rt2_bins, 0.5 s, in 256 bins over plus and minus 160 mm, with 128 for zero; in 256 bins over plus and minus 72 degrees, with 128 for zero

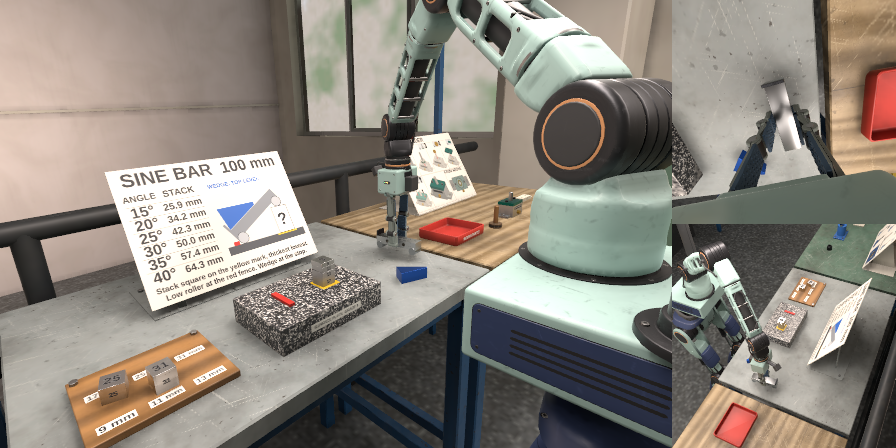R 512 -258 53, 1 0 -100, 8 -100 0, 30. Base. Camera -70 495 375, 71 -65 -28, -69 -73 -5

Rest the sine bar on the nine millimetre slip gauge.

0 118 192 180 120 139 160 255 128 128 128
